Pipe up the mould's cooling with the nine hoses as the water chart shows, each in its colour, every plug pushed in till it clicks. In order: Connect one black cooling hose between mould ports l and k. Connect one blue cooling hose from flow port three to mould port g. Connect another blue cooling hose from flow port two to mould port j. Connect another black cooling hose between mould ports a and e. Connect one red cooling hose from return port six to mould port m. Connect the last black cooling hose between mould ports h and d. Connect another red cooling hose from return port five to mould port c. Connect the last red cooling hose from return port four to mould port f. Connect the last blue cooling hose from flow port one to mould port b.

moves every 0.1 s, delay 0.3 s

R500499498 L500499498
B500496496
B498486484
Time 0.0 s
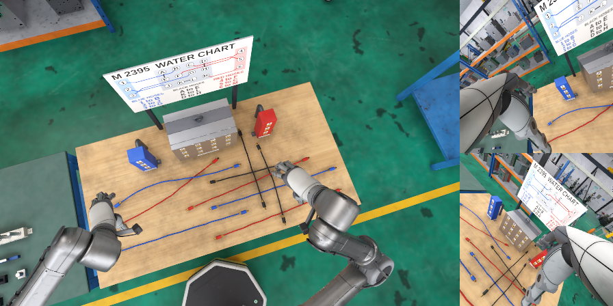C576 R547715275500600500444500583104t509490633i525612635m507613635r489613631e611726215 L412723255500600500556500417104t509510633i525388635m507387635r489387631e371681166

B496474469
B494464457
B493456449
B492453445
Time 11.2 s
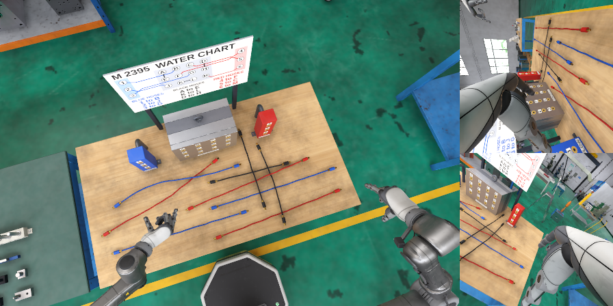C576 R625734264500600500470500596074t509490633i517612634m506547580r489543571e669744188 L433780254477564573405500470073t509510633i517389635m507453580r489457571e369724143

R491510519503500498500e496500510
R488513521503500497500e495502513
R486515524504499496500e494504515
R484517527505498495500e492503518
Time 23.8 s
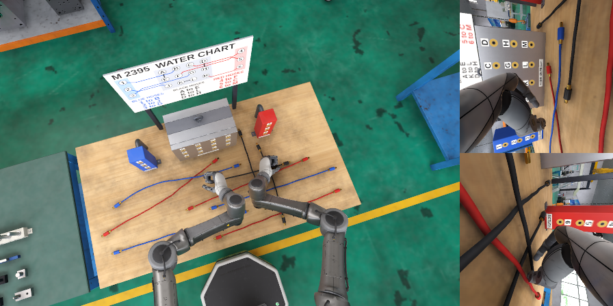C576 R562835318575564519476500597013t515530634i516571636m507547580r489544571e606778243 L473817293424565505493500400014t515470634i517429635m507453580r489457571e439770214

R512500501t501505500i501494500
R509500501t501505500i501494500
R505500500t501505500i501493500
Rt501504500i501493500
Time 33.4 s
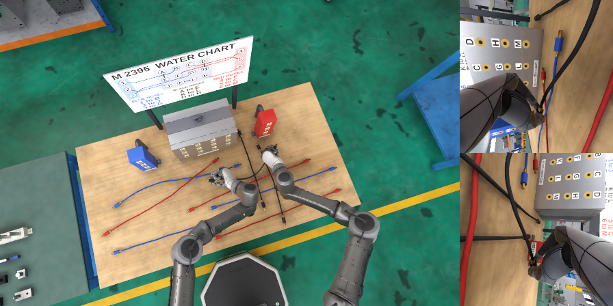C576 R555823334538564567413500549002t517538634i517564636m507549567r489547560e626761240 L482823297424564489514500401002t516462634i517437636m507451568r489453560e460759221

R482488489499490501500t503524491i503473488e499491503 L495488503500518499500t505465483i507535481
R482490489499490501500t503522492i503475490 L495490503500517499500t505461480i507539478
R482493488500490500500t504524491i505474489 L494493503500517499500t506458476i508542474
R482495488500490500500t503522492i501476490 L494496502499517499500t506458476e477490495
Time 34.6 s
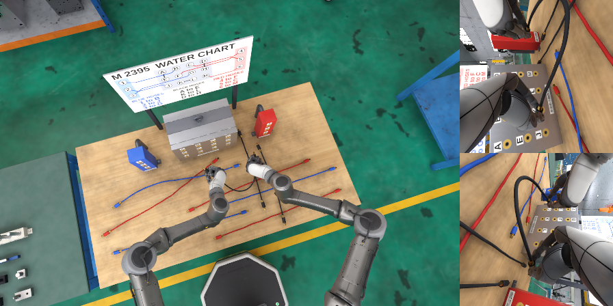C576 R530812320504565576400500505002t516538634i524563637m507549567r489547560e627751243 L477812304440565547438500422000t517460633i517436636m507451567r489453560e424743215

R482499489500490500500t507523491i504477491 L493504504500518499500t506460478e486503491
R481500489499489500500t507523492 L493505505500518499500t506460478
R481501491499490500500t507523492 L492505507500517499500t506460478
R482505497500491500500t507523492 L491509511500516499500t506460478
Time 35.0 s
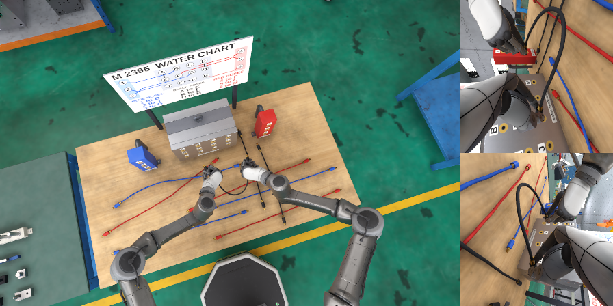C576 R522813316492565575401500489002t516538634i517563636m507549567r489547560e625750244 L475814307455565561419499441000t517460633i517436636m507451567r489453560e415743210

R483508503500492500500t507523492 L490513515500514499500t506460478
R487511512t507525490i505474489 L491514518t506460478
R491511517t507523491i504477491 L492513519500502500500t506460478
R495507514t507525490i505474489 L495508515t506461478
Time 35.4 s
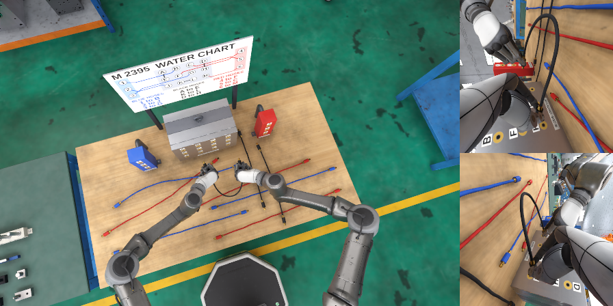C576 R514814313481565573403500474002t516538634i517564636m507549567r489547560e620749247 L473817311473566570407500464000t517460633i517436636m507451567r489453560e410747207

R497502509500500500500t508529487i506470486 L497501509t506461478
Rt507527489i505472488 L498498503t505464481i509541477
Rt507522492i504477491 Lt504471487i507534483m500499499r500500499
Rt507522492 Lt502478491i505527488m500499498r500499498
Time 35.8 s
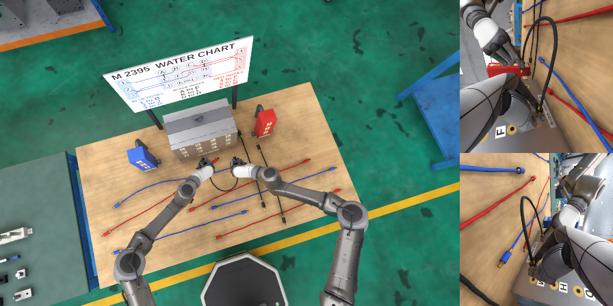C576 R509819319478566572404500471002t516538634i517564636m507549567r489547560e613752249 L470823319478566572404500471000t517460633i517436636m507451567r489453560e415754208

R500499499t507522492 Lt502482494i504523491m500500499
Rt507523492 Lt502481493i504522491r499500500
Rt507523492 Lt502481493m500500501r500501501
R500499499t507523491 L499499499t503480492m500500501
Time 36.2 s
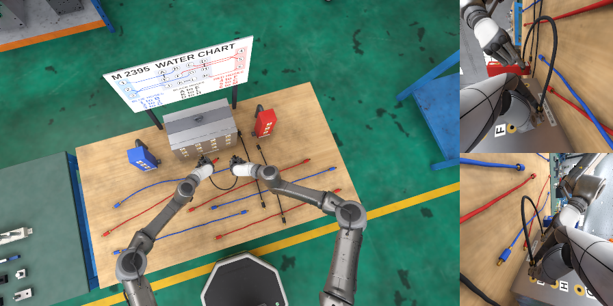C576 R509819320478566572404500471002t516538634i517564636m507549567r489547560e612752250 L470822320478566572404500470002t517461633i517436636m507451566r489453559e415755208

Rt507523491 Lt503480493
Rt507523491 L500499499t502480493
Rt507523491
Rt507523491
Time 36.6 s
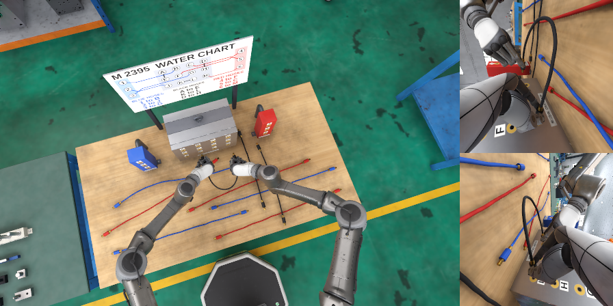C576 R509819321478566572404500471002t516538635i517564636m507549567r489547560e612752250 L469823320477566572404500470002t517462634i518436636m507451567r489453560e415755208

Rt507523491
Rt507523491
Rt507523491
Rt507523491
Rt507523491 L499499500
Rt507523491 L499499501500501499500
Rt507523491 L499499502
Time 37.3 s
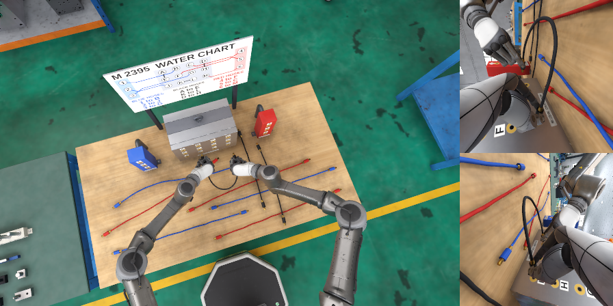C576 R509819321478566572404500471002t516538634i517564636m507549567r489547560e612752250 L470823320478566572404500470002t516462634i519436636m507451567r489453560e415755208

Rt507523491 L498499503
Rt507523491 L498499502
Rt507523491 L498498501
Rt507523491 L498498501
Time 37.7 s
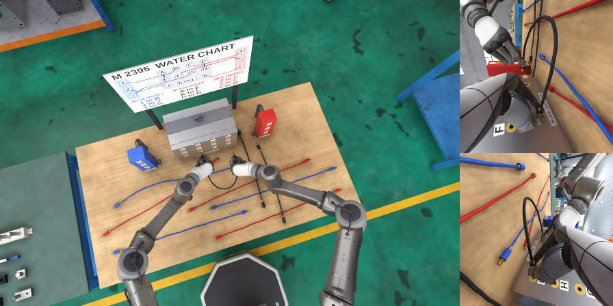C576 R509819321478566572404500471002t516538634i517564636m507549567r489547560e612752250 L469823322479566572404500471002t516462634i519436636m507451567r489453560e416756209

Rt507523491 L499499502
Rt507523491 L499499501
Rt507523491 L499499501t505478492i502522491
Rt507523491 L499499502t506473489i504527488m500500501
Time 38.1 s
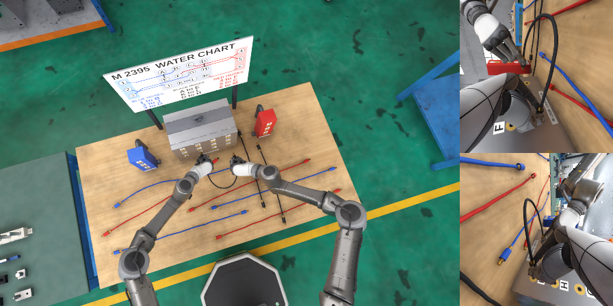C576 R509819321478566572404500471002t517538634i517564637m507549567r489547560e612752250 L469823323479566572404500471002t516462634i519436636m507451567r489453560e417756209

Rt507523491 L499498502t506469486i506531485
Rt507523491 L498498503t507465483i507535482
Rt507523491 L498499503t507461480i508538479
Rt507523491 L499499502t508458477i509542475
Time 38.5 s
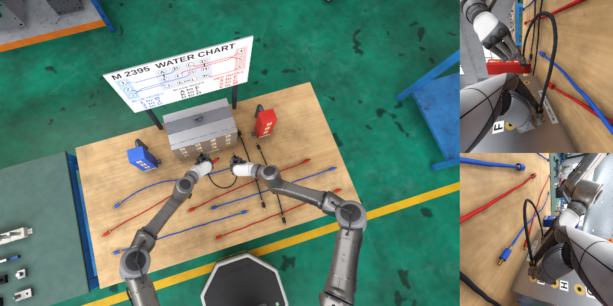C576 R509819321478566572404500471002t517538634i517564637m507549567r489547560e612752250 L468823324479566572404500471002t517462634i517437636m507451567r489453560e418756209

Rt507523491 Lt508458477
Rt507523491 Lt508459477
Rt507523491 Lt507459477
Rt507523491
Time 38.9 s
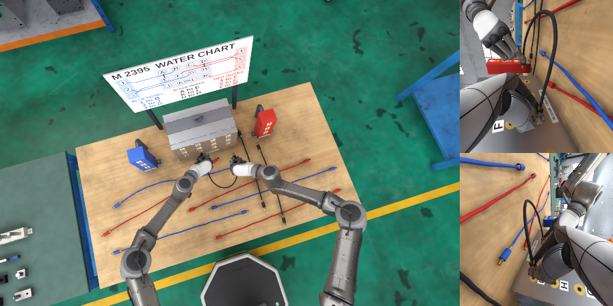C576 R509819321478566572404500471002t517538634i517564637m507549567r489547560e612752250 L468823324479566572404500471001t517461633i517436636m507451568r489453560e418756210

Rt507523491
Rt507523491
Rt507523491 L498498502t507460478
Rt507523491
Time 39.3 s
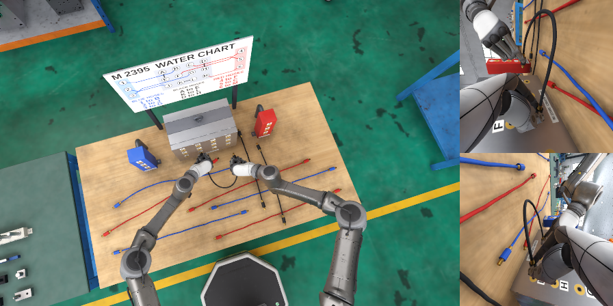C576 R509819321478566572404500471002t517538634i517564637m507549567r489547560e612752250 L468823324479566572404500471001t517460633i517436636m507451568r489453560e418756210

Rt507523491 L497498504
Rt507523491 L496498506
Rt508523491 L495498508
Rt508523491 L495499509
Rt508523491 L495499510t505460478i509544474
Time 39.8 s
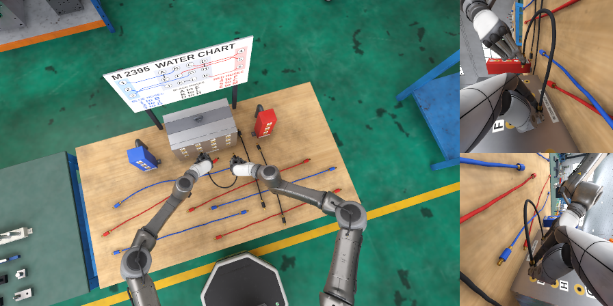C576 R509819320478566572404500471002t517538634i517564637m507549567r489547560e612752250 L468823325479566572404501471001t517460633i517436636m507451568r489453560e419756210

Rt508523491 L495498509t505460478
Rt508523491 L494498511t505460478
Rt508523491 L494498513t505460478
Rt508523491 L499499500t505460478
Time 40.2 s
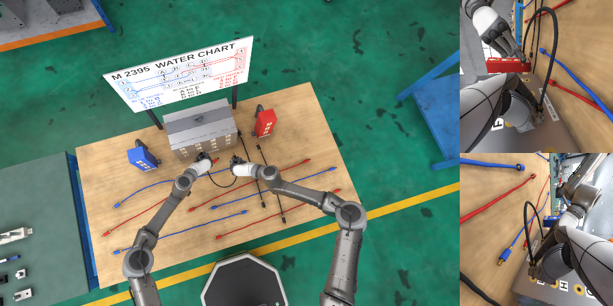C576 R509819320478566572404500471002t517538634i517564637m507549567r489547560e612752250 L468823326479567572404501472001t517460633i517436636m507451568r489453560e420757211

Rt508523491 Lt505460478
Rt508523491 L499500501500500500500t505461478i509544473
Rt508523491 Lt506460478i509543474
Rt508523491 Lt505460478
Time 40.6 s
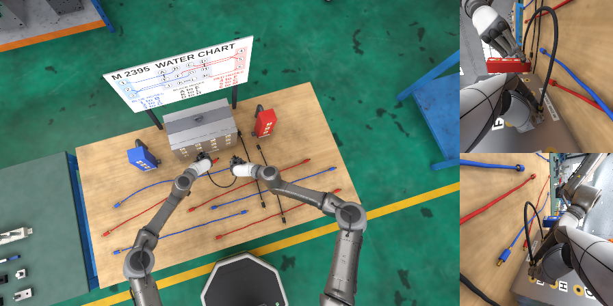C576 R509819320478566572404500471002t517538634i517564637m507549567r489547560e612752250 L467823326479566572404500472001t517460633i518435636m507451568r489453560e420757210

Rt508523491 Lt505460478
Rt508523491 Lt505460478
Rt508523491 Lt505460478
Rt508523491 Lt505460478
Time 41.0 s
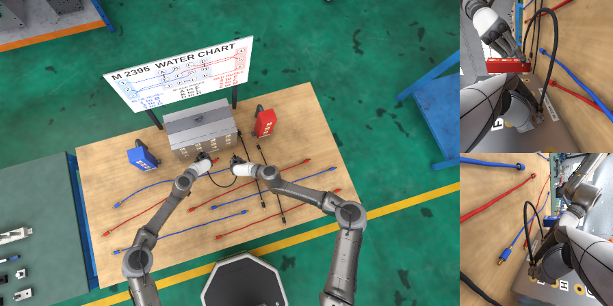C576 R509819321478566572404500471002t517538634i517564637m507549567r489547560e612752250 L468823326479567572404500472001t517460633i517436636m507451568r489453560e420756211

Rt508523491 L499498501t502478491i504524490
Rt508523491 L499498501500500500500t500499500i500501500
Rt508523491 Lt500501500i500499500
Rt508523491 Li500499500
Rt508523491 Li500500499
Rt508523491 Lt500500499i500500499
R494499496t508523491 L500493495t499504500i499496500m500500501
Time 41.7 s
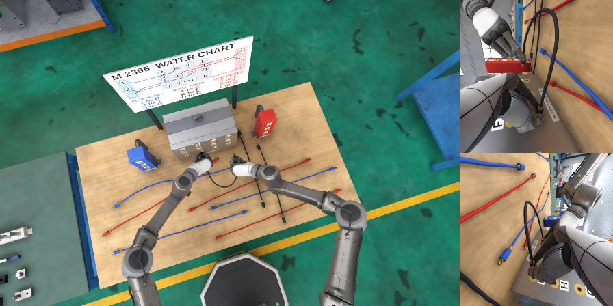C576 R509819321478566572404500471002t517538634i517564637m507549567r489547560e612752250 L468823326479567571404500472004t516463634i517434636m507451568r489453560e420756211

R484499493t508523491 L499483488t499508500i499493500m500499504r500502505
R473499491t508523491 L492477479t499507501m500502507r500503508
R464500488t508523491 L483478469i499498500m500504506r500502508
R462502492t508523491 L474480465t500501501i500501500m500501506r500501506
